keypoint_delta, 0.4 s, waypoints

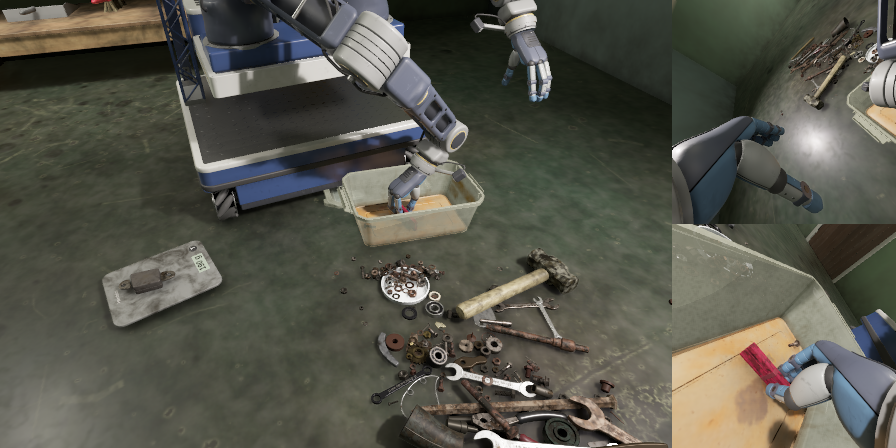R 136 648 843, 0 100 0, -93 0 -38, 3, tips 13 29 104, 17 45 106, 3 45 105, -10 39 102. L 395 387 946, 0 100 0, -35 0 94, 81, tips 13 10 103, 18 -89 104, 3 -89 105, -11 -90 102. Camera 666, -3 62 78, 100 5 0

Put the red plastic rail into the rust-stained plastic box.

R500501500496499498504499502t500499500i500501501m500501500r499501500 L500500500500500500500500500
